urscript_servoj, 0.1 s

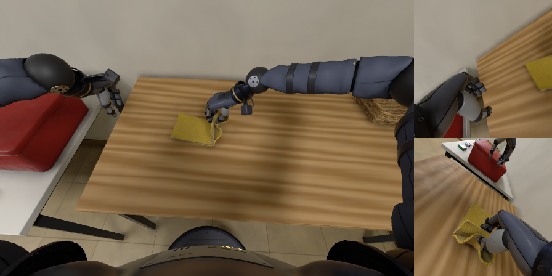R joints 97 31 -117 91 121 -31 -37, 542 -35 96, 1 5 -100, 23 97 5, 2, tips 17 42 122, 22 59 126, 4 58 125, -12 52 122, -28 53 109. L joints 118 68 -122 121 62 -61 66, 518 300 193, 0 0 -100, -100 -9 0, 36, tips 15 -22 125, 21 -72 126, 4 -72 126, -13 -73 122, -28 -75 109. Torso joints 683. Base. Head 0 55. Camera 122 0 583, 57 0 -82, 0 -100 0
servoj([1.6860, 0.5366, -2.0415, 1.5835, 2.1060, -0.5390, -0.6387]) # right
rq_move(249) # right
set_thumb([0.017, 0.042, 0.122]) # right
set_index([0.022, 0.059, 0.126]) # right
set_middle([0.004, 0.058, 0.125]) # right
set_ring([-0.012, 0.052, 0.122]) # right
set_little([-0.028, 0.053, 0.109]) # right
servoj([2.0679, 1.1828, -2.1362, 2.1079, 1.0778, -1.0660, 1.1588]) # left
rq_move(160) # left
set_thumb([0.015, -0.022, 0.125]) # left
set_index([0.021, -0.072, 0.126]) # left
set_middle([0.004, -0.072, 0.126]) # left
set_ring([-0.013, -0.073, 0.122]) # left
set_little([-0.028, -0.075, 0.109]) # left
set_torso([0.683])
set_base([0.000, 0.000, 0.0000])
set_head([-0.0016, 0.9600])

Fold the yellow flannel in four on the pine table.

servoj([1.7111, 0.4728, -2.0530, 1.5562, 2.0988, -0.5376, -0.5846]) # right
rq_move(255) # right
set_thumb([0.021, 0.075, 0.103]) # right
set_index([0.020, 0.035, 0.115]) # right
set_middle([0.005, 0.046, 0.119]) # right
set_ring([-0.013, 0.052, 0.122]) # right
servoj([2.0694, 1.1844, -2.1357, 2.1085, 1.0796, -1.0667, 1.1569]) # left
set_thumb([0.015, -0.021, 0.125]) # left
set_base([0.000, 0.000, 0.0001])
set_head([-0.0016, 0.9573])
